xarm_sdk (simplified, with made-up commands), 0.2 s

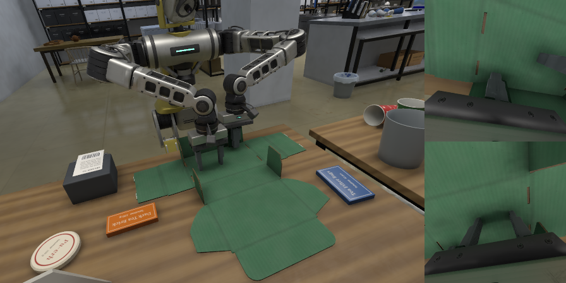R 479 -52 15, 0 0 -100, 3 -100 0, 60. L 417 67 21, 7 -5 -100, 2 -100 5, 0. Base. Camera 1047 -221 448, -82 26 -51, 35 94 -8
right.set_servo_cartesian([479.1, -52.2, 14.8, -180.0, -0.2, 1.5])
right.set_gripper_position(460)
left.set_servo_cartesian([416.6, 66.7, 21.1, 176.9, -4.2, 1.3])
left.set_gripper_position(0)
base.move(0.0, 0.0, 0.0)

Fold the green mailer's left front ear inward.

right.set_servo_cartesian([479.1, -52.1, 4.9, -180.0, 0.0, 1.5])
left.set_servo_cartesian([434.0, 90.6, 23.8, 176.9, -3.8, 1.1])
left.set_gripper_position(262)
base.move(0.1, 0.0, 0.0)
